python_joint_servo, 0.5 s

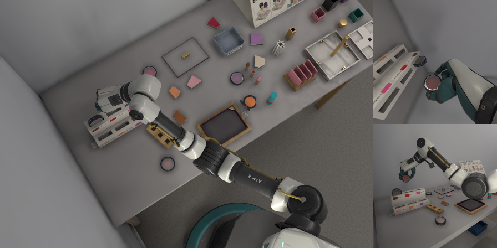R joints 66 7 70 22 -82 -69, 742 -258 191, 52 -31 -79, 52 86 1, 32, tips 16 15 124, 15 79 125, 6 45 63, -10 43 56, -22 41 51. Torso joints 267. Base. Camera 328 68 1485, 10 -27 -96, -90 -43 3
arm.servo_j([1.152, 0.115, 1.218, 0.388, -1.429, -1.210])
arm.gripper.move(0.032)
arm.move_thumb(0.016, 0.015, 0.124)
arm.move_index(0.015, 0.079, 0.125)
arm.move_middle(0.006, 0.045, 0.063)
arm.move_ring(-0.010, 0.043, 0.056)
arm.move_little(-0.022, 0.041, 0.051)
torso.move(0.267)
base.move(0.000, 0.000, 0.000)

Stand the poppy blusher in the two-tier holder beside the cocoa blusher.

arm.servo_j([1.155, 0.117, 1.208, 0.391, -1.425, -1.212])
arm.gripper.move(0.017)
arm.move_thumb(0.016, 0.029, 0.122)
arm.move_index(0.016, 0.066, 0.123)
base.move(-0.026, 0.026, -0.013)
